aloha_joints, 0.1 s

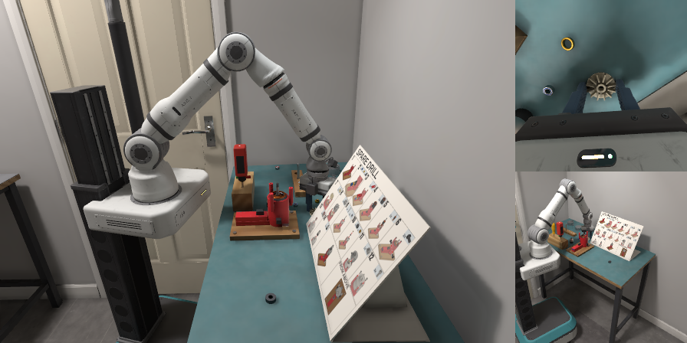R joints -16 44 104 0 33 -50, 572 146 13, 0 0 -100, 92 -40 0, 47. Torso joints 535. Camera 667 -790 564, -28 88 -39, 96 28 -5
[-0.278, 0.759, 1.817, -0.004, 0.568, -0.879, 0.43, 0.535]

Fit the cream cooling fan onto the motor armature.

[-0.279, 0.758, 1.817, -0.005, 0.568, -0.879, 0.35, 0.535]
